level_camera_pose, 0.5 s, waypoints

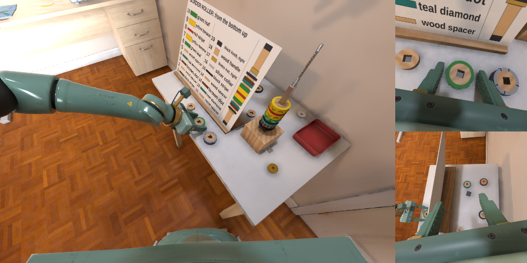R 224 117 483, -48 75 46, 69 0 73, 63. L 5 469 336, 63 71 33, 46 0 -89, 60. Base. Camera 1185, 0 85 53, 100 0 0
R556529371452575546569500573063 L501617334563571533546500411060 B500500500

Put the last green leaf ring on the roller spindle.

L501615334563571533546500411038
